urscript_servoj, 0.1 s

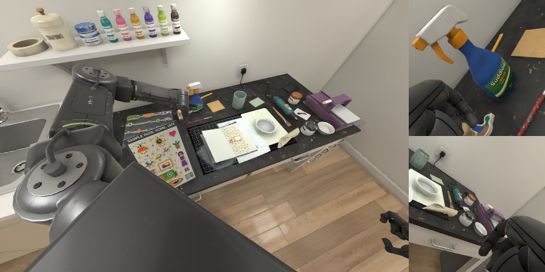R joints -50 52 41 130 70 -40 -9, 378 -378 234, 28 9 -96, 91 28 30, 22, tips 14 15 90, 14 63 92, 6 37 62, -8 34 55, -18 33 50. L joints 85 62 -118 90 41 -48 92, 552 418 129, 0 0 -100, -84 -55 0, 6, tips 14 -25 90, 15 -50 91, 6 -38 53, -8 -36 47, -18 -35 43. Torso joints 795. Base. Head 31 54. Camera 114 38 695, 50 30 -81, 52 -85 0
servoj([-0.8707, 0.9071, 0.7240, 2.2675, 1.2244, -0.7030, -0.1581]) # right
rq_move(185) # right
set_thumb([0.014, 0.015, 0.090]) # right
set_index([0.014, 0.063, 0.092]) # right
set_middle([0.006, 0.037, 0.062]) # right
set_ring([-0.008, 0.034, 0.055]) # right
set_little([-0.018, 0.033, 0.050]) # right
servoj([1.4764, 1.0782, -2.0644, 1.5637, 0.7170, -0.8411, 1.6008]) # left
rq_move(235) # left
set_thumb([0.014, -0.025, 0.090]) # left
set_index([0.015, -0.050, 0.091]) # left
set_middle([0.006, -0.038, 0.053]) # left
set_ring([-0.008, -0.036, 0.047]) # left
set_little([-0.018, -0.035, 0.043]) # left
set_torso([0.795])
set_base([0.000, 0.000, 0.0000])
set_head([0.5493, 0.9497])

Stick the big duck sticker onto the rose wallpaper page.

servoj([-0.8713, 0.9068, 0.7240, 2.2674, 1.2255, -0.7024, -0.1591]) # right
rq_move(184) # right
servoj([1.4710, 0.9002, -2.0283, 1.5283, 0.7517, -0.9719, 1.6946]) # left
rq_move(255) # left
set_thumb([0.015, -0.031, 0.088]) # left
set_index([0.016, -0.044, 0.088]) # left
set_little([-0.018, -0.034, 0.043]) # left
set_base([0.000, 0.000, -0.0001])
set_head([0.5481, 0.9488])
